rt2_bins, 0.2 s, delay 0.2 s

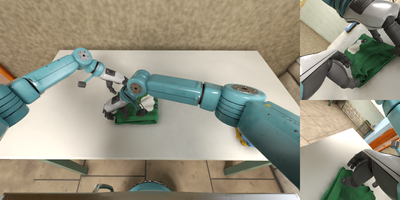R 419 136 843, 1 0 -100, -3 100 0, 41, tips 15 19 124, 21 75 125, 4 76 125. L 555 140 849, 1 -11 -99, -5 99 -11, 52, tips 15 -14 124, 21 -80 125, 4 -80 125. Base. Head 0 54. Camera 138 0 1362, 58 0 -81, 0 -100 0

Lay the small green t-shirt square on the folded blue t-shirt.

0 128 128 125 128 128 128 145 128 128 128 128 128 128 128 128 128 128 128 124 128 128 128 117 128 128 128 128 128 128 128 128 128 128 128 128 128 128
